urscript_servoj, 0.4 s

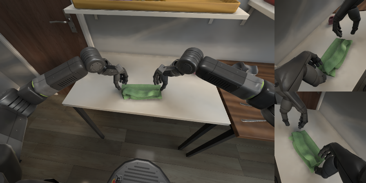R joints 81 33 -77 98 67 -66 36, 521 -42 93, -15 7 -99, 84 53 -9, 35, tips 15 22 124, 21 72 125, 4 72 125, -13 72 121, -27 75 109. L joints 66 47 -58 110 61 -75 38, 501 154 94, -13 -10 -99, -93 34 9, 35, tips 15 -21 124, 21 -72 125, 4 -72 125, -13 -72 122, -27 -74 109. Torso joints 234. Base. Head 8 46. Camera 120 12 535, 61 10 -78, 14 -99 -1
servoj([1.4116, 0.5715, -1.3376, 1.7166, 1.1694, -1.1560, 0.6317]) # right
rq_move(162) # right
set_thumb([0.015, 0.022, 0.124]) # right
set_index([0.021, 0.072, 0.125]) # right
set_middle([0.004, 0.072, 0.125]) # right
set_ring([-0.013, 0.072, 0.121]) # right
set_little([-0.027, 0.075, 0.109]) # right
servoj([1.1495, 0.8253, -1.0158, 1.9194, 1.0674, -1.3008, 0.6598]) # left
rq_move(161) # left
set_thumb([0.015, -0.021, 0.124]) # left
set_index([0.021, -0.072, 0.125]) # left
set_middle([0.004, -0.072, 0.125]) # left
set_ring([-0.013, -0.072, 0.122]) # left
set_little([-0.027, -0.074, 0.109]) # left
set_torso([0.234])
set_base([0.000, 0.000, 0.0000])
set_head([0.1409, 0.8018])

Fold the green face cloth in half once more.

servoj([1.4123, 0.5707, -1.3372, 1.7159, 1.1707, -1.1574, 0.6312]) # right
set_thumb([0.015, 0.021, 0.124]) # right
set_ring([-0.012, 0.072, 0.121]) # right
servoj([1.1033, 0.8526, -1.0173, 2.0267, 0.9206, -1.2664, 0.7808]) # left
rq_move(160) # left
set_middle([0.004, -0.073, 0.125]) # left
set_little([-0.028, -0.074, 0.109]) # left
set_base([0.000, 0.000, 0.0001])
set_head([0.1430, 0.8022])
